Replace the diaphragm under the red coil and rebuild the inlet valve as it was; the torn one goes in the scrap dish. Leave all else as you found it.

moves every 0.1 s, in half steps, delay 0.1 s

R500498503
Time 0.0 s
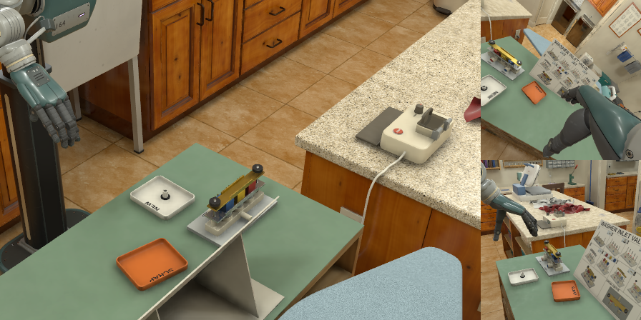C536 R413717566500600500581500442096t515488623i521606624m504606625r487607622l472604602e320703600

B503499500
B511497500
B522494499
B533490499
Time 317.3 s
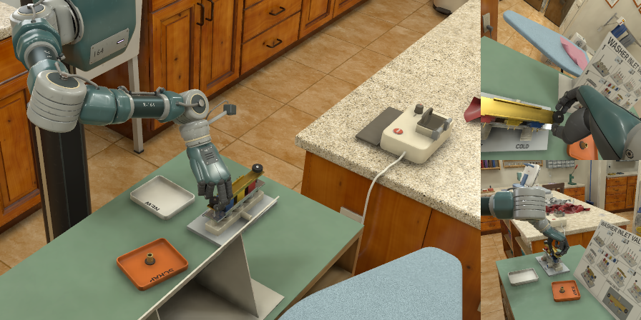C536 R497770579499600500564500423027t515526624i524568625m506568625r490542557l478541551e418693555

R497496502500392497500r500499506l501499505
R500498503500414497500r500500504e454480493
R501500504502428499500r500500502l500500502
R501498504502434499500r500500502l500500502
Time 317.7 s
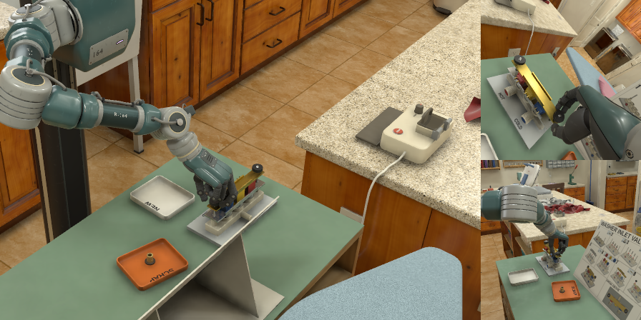C536 R496770579499600499599501485028t515526624i524568625m506569625r490541563l479539557e403690551

R500498500502440499500
R499498498500446497500l500500502e497500500
R500498500499450498500r500499501e487536493
R498498501500450500500e485562491
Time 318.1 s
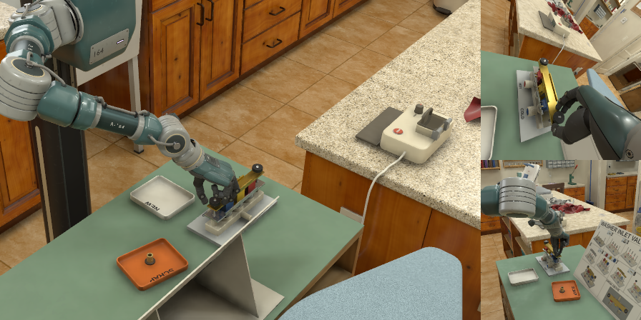C536 R497770578500600500596500527028t515525624i524568625m506568625r490541565l479539559e402685552

R498500501500444500500
R500500503500434500500
R500498503500424500500
R500500503502414499500
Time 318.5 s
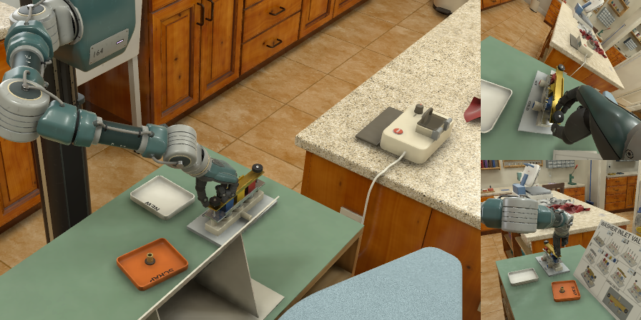C536 R496770578500600500576501565028t515525624i524568625m506568625r490540566l478539559e402697551

R500500503502398499500e575532517
R500500503500384500500
R502500503499376498500e612514539
R500502503500374500500
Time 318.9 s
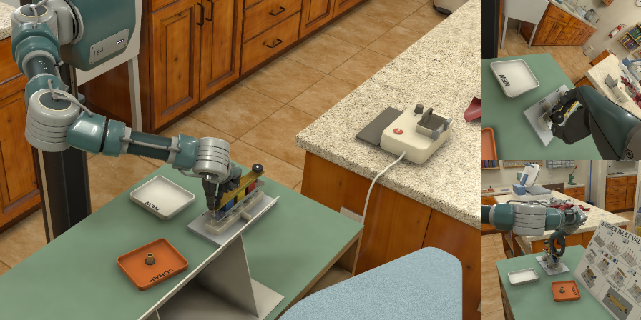C536 R496770578500600500511500599028t515525624i524568625m506568625r490540566l478539559e415704554

R501500502498374501500e612502557
R501500502497376500500t500502500i500498500m500497500
R501500502497376500500t500503500i500497500m500496500e581490553
R498500501497390500500i500497500m500496500
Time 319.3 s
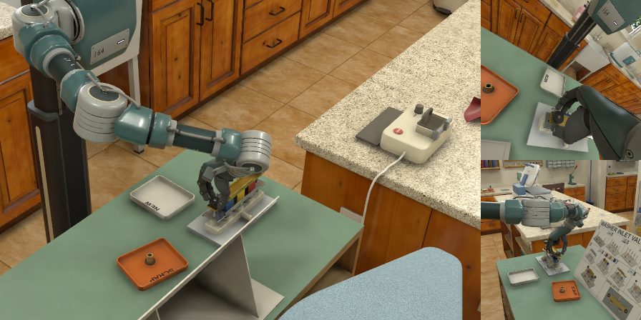C536 R497771578501600502429500571026t515526624i524567625m506567625r490540566l478539559e436705564

R500498500496434501500t500500501i500496500m500496500
Rt500498500m500496500
Ri500496500m500496500
R498500501498500501500t500502500i500501500m500499500
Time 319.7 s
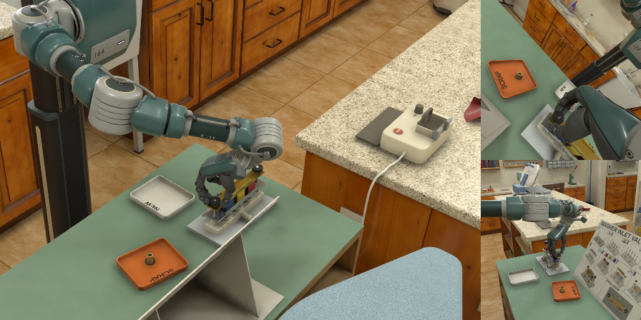C536 R497771578500600501407500537022t515526624i524564625m506563625r490540566l478539559e443703569

Rt500507499i500499500m500498499r500500499
Rt501512498i499497499m500496498r500500497l501500498
R498500501497514500500t501514496i499494498m500493497e503498500
R497500502497560500500t501510498i499496499m500494498r500500497l501501497
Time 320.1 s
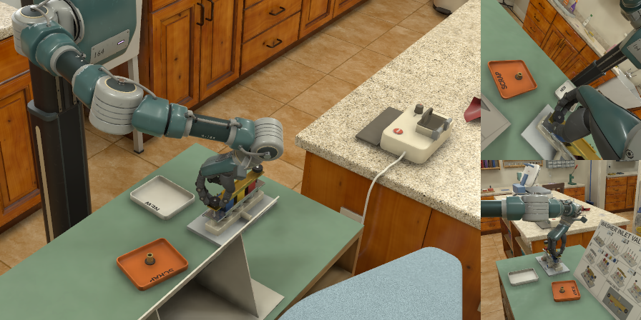C536 R497771578500600501407499538019t515529624i524563625m506563625r490540564l479539558e444703569

R497500502499602498500r500500497e453510466
R496500501502620499500t501510498i499495499m500493498r500500497l501500498
R497500502500624500500t501513497r500500497l500500498e411508448
R495500504500626500500t502513496m500492496r500500497l500500498
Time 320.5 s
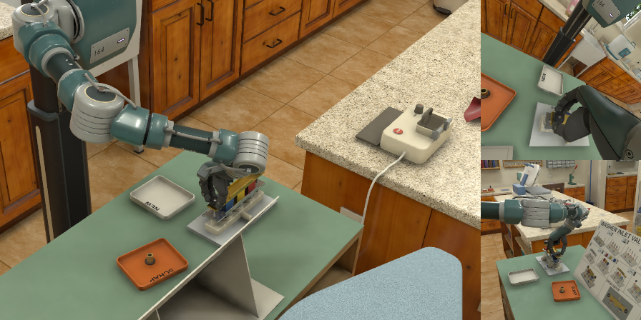C536 R497771578500600500454500589018t514529624i523562625m506563625r490540561l479540555e435705563

R495500504500626500500l500500498e387494451
R497500502500626500500r500501498l500501498
R497498505500620500500t504513496m499491497l500501498e398478471
R497498505500600497500
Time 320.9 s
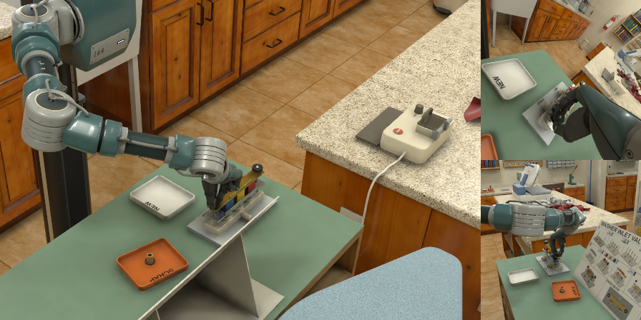C536 R497771578499600500541501591018t514530624i523562625m507564625r491540558l479540553e413704553

R497500505500584497500t504512497i499494498r499501499l500501499e447466488
R497500505500576500500
R497498505500568500500e484442500
R497500505500560500500r500501499l500501499
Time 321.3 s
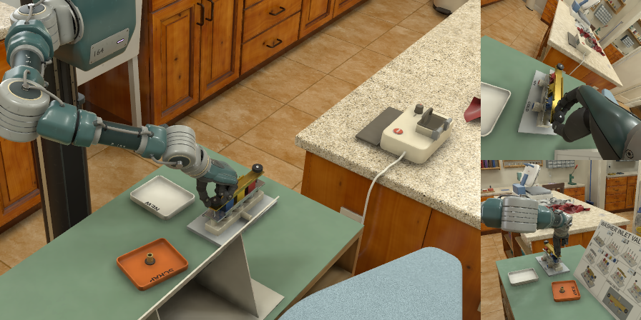C536 R497771578500600500586500551018t515530624i524563625m506563625r490541557l478541552e401696551

R498500507500554500500e500464503
R496500508498552501500e498488501
R496500508498556501500e500506500
R496500508498564501500
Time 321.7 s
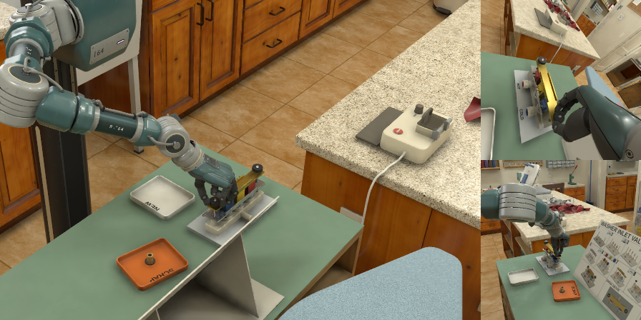C536 R497771578500600500599500514018t515530624i524563625m506563625r490542556l478542551e401689551

R496500508498568501500
R498500507500572500500
R498500507498588501500e546526507
R498500507498608501500e575518514
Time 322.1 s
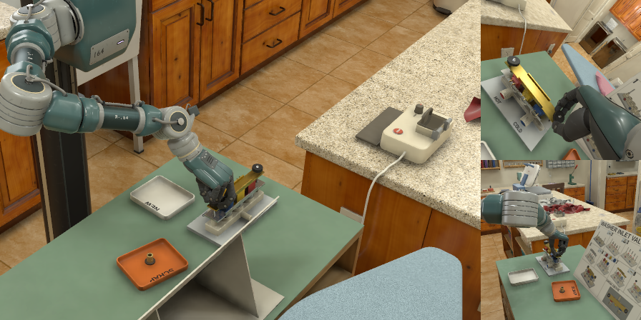C536 R497771578500600501593500464018t516531624i524563625m506564625r490542556l478542551e402693551

R499500506498622501500
R501500504498624501500e606522534
R501500504497624502500
R500498503497624502500t500510497i499494498m500493497r500501500e593530543
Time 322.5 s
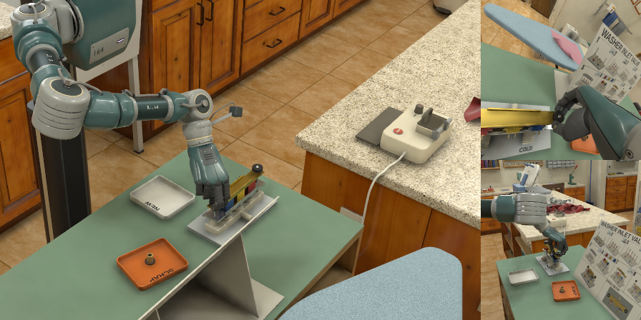C536 R497771578501600501533501406018t516530624i524563625m506563625r490542556l478542551e420697555

R500500503498626504500t500504499i500498499m500497499e586524547
R500498503500618503500t500501500i500501500m500501500r500499500
R499498506498544501500t501500500i500502500m500502500r500499500
R498498504498448501500t501499500i500503500m500502500e478478485
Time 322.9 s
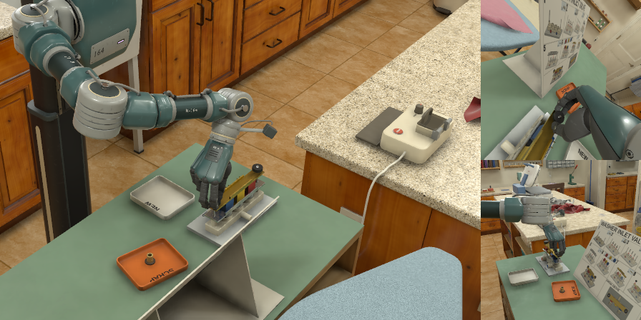C536 R497771578500600501453501412020t515529624i524564625m506564625r490542556l478542551e437703564

R495496504500392500500t501498500i500503500m500502500
R497494505500378500500t500497500i500503500m500503500e422460457
R499496506500376500500
R501496504500374500500t499498500m500502500r500499504l500499501e399472460
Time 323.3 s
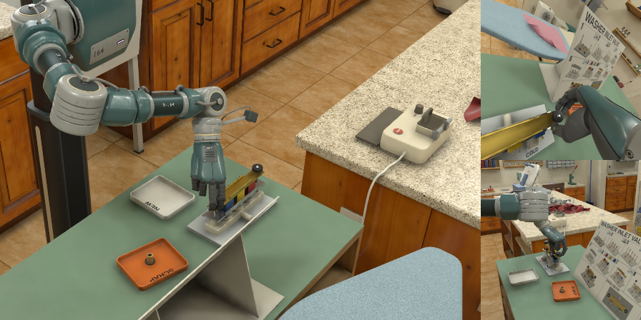C536 R497770579499600500525500403026t517527624i524568625m506567625r490542556l478542551e427698559

R498498504502374499500l501497503
R498498504500376497500t499499500r500499507l500499504e398484474
R497498502500392497500l500499503
R500496503500412497500r500500504l500500502e451478493
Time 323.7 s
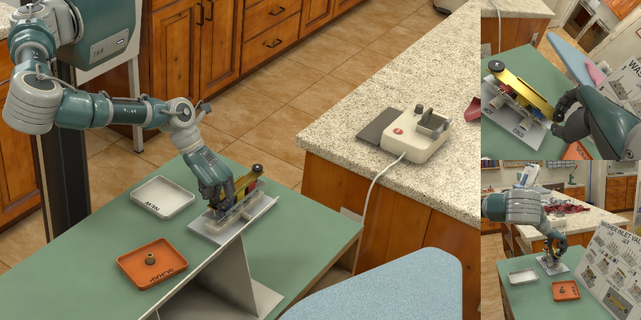C536 R496771579499600499591501458028t516525624i524568625m506569625r490540562l478540554e407693552

R501496504503426498500m501500500l500500502
R500498503502432499500
R500498500502440499500r500500501l500500502
R500498500500446497500e497504500
